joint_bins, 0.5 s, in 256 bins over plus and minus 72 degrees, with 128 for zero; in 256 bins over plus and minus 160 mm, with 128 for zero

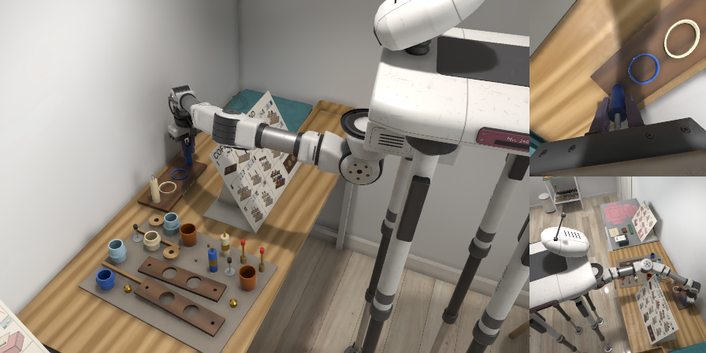R joints -1 92 111 53 75 75 165, 854 -271 80, 0 0 -100, 57 82 0, 24. Torso joints 684. Base. Camera 217 1004 1126, 20 -74 -64, -96 -28 1

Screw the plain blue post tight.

128 128 128 129 128 127 125 90 128 128 128 128
